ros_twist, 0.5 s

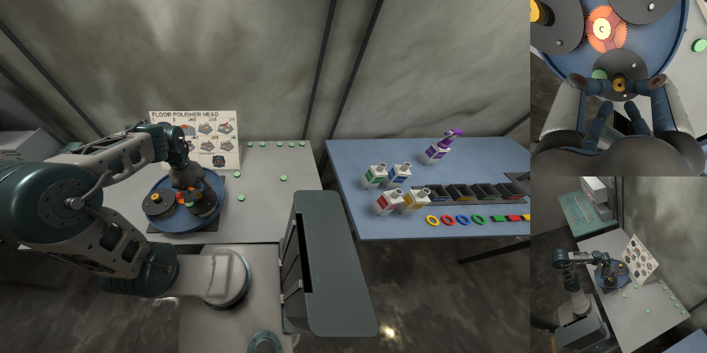R 206 -286 172, 1 0 -100, -100 1 -1, 38, tips 0 -30 157, 27 0 156, 0 27 156, -27 0 157. Base. Head -90 52. Camera -60 88 744, 0 -62 -79, -100 0 0

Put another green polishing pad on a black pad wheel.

twist: {linear: {x: -0.156, y: -0.077, z: -0.060}, angular: {x: 0.00, y: 0.00, z: 0.72}}
gripper: {position: 0.050}
thumb: {thumb_x: 0.000, thumb_y: 0.000, thumb_z: 0.000}
index: {index_x: 0.000, index_y: 0.000, index_z: 0.000}
middle: {middle_x: 0.000, middle_y: 0.000, middle_z: 0.000}
ring: {ring_x: 0.000, ring_y: 0.000, ring_z: 0.000}
cmd_vel: {linear: {x: 0.000, y: 0.000}, angular: {z: 0.000}}
head: {pan: 0.00, tilt: 0.00}
